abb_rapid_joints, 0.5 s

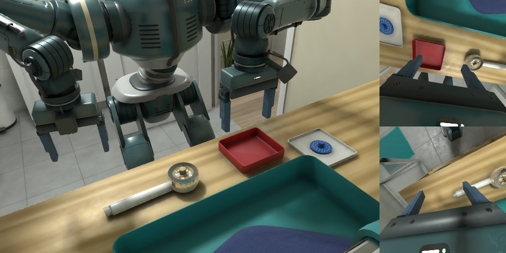R joints -26 122 21 119 115 -72 50, 361 -326 127, -7 2 -100, 22 98 0, 94. L joints 99 15 -90 84 -82 94 -112, 475 16 152, 0 0 -100, -2 -100 0, 96. Torso joints 316. Base. Camera 921 -331 511, -75 35 -56, 45 89 -5
T_ROB_R: MoveAbsJ [-26.4,121.6,20.8,119.1,114.9,-72.1,49.5], vmax, fine, tool0;
T_ROB_R: g_MoveTo 94.4;
T_ROB_L: MoveAbsJ [99.0,14.9,-89.6,84.0,-81.6,93.5,-111.7], vmax, fine, tool0;
T_ROB_L: g_MoveTo 95.9;
Set_torso [315.9];
Set_base [0.0,0.0,0.0];

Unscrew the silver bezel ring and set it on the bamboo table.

T_ROB_R: MoveAbsJ [-42.4,127.7,24.4,100.9,140.1,-64.2,80.6], vmax, fine, tool0;
T_ROB_R: g_MoveTo 59.8;
T_ROB_L: MoveAbsJ [95.8,-2.1,-91.2,73.2,-84.4,90.5,-110.7], vmax, fine, tool0;
T_ROB_L: g_MoveTo 96.0;
Set_base [0.1,0.0,0.0];
